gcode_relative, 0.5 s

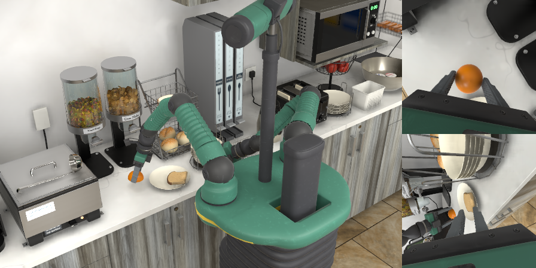R 457 -52 107, 66 53 -53, -36 -39 -85, 22. L 633 232 68, 22 22 -95, 71 -70 0, 68. Base. Camera -1070 1075 1374, 70 -50 -50, -59 -81 -2

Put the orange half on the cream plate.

T1 G91 G1 X0.1 Y-0.8 Z0.4
T2 G91 G1 X-13.7 Y-97.7 Z0.3 A2.2 B-2.4 C1.1 S61.6
